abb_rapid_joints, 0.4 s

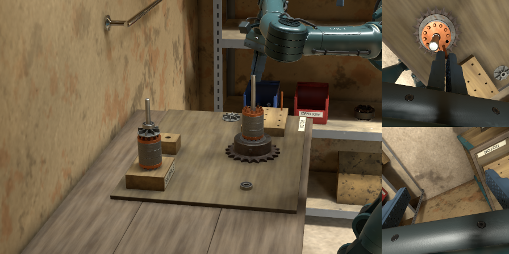R joints 147 54 -107 124 -47 98 -113, 290 -202 1194, 0 0 -100, 0 100 0, 110. L joints 99 50 -88 117 -92 102 121, 419 223 1049, 13 18 -97, 82 -58 0, 4. Torso joints 411. Base. Camera -180 1789 1579, 42 -82 -38, -89 -45 -2
T_ROB_R: MoveAbsJ [147.2,54.0,-107.5,123.6,-46.7,97.6,-112.8], vmax, fine, tool0;
T_ROB_R: g_MoveTo 110.0;
T_ROB_L: MoveAbsJ [99.0,50.0,-87.9,117.4,-91.9,102.2,120.8], vmax, fine, tool0;
T_ROB_L: g_MoveTo 4.3;
Set_torso [411.3];
Set_base [0.0,0.0,0.0];

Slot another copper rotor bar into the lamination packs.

T_ROB_L: MoveAbsJ [98.0,50.2,-88.4,117.7,-93.0,101.4,121.0], vmax, fine, tool0;
T_ROB_L: g_MoveTo 0.0;
